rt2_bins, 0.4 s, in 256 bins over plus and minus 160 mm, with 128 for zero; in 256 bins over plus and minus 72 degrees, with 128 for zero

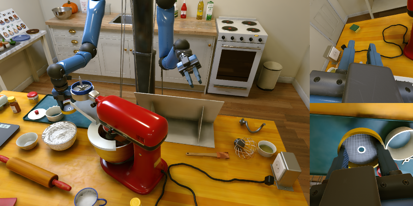R 615 -156 119, -6 1 -100, 40 -92 -3, 57. L 532 493 361, 80 49 -34, 26 -80 -54, 27. Base. Camera 1335 587 837, -76 -26 -60, -33 94 1

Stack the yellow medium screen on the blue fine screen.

0 171 153 201 129 130 130 92 128 128 128 128 128 128 181 128 128 128
